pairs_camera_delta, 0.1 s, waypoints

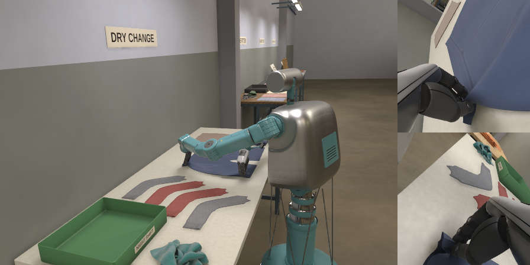R 254 236 1759, 4 96 26, -54 25 -80, 0, tips 13 32 124, 20 45 124, 8 48 125. L -85 201 2003, -21 91 34, -22 30 -93, 0, tips 17 -47 123, 21 -63 124, 4 -56 126. Base. Camera 1539, -5 -96 -26

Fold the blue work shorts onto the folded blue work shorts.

R: position x=+1 y=-39 z=+2 rotation rx=-0.2 ry=-0.5 rz=+0.1 thumb thumb_x=+5 thumb_y=+27 thumb_z=-11 index index_x=-2 index_y=-16 index_z=-8 middle middle_x=-3 middle_y=-8 middle_z=-5 | L: position x=+0 y=-15 z=-3 rotation rx=+0.4 ry=+0.4 rz=-0.1 thumb thumb_x=+1 thumb_y=-23 thumb_z=-12 index index_x=-1 index_y=+11 index_z=-4 middle middle_x=+1 middle_y=+12 middle_z=-6 | base forward=+0 left=+0 turn_left=+0.0
